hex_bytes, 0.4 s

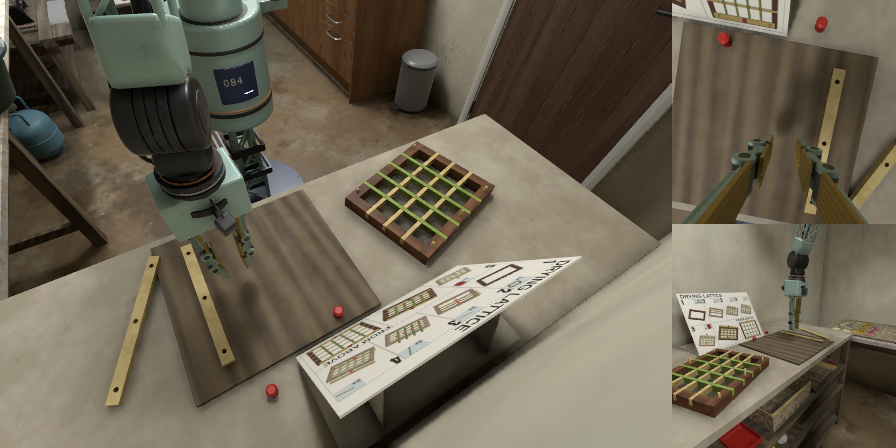R -189 578 335, 1 100 1, -84 1 -54, 36. Camera 680, 2 80 60, 100 -3 0

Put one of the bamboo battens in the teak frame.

7F5B5991A80281786DCB8
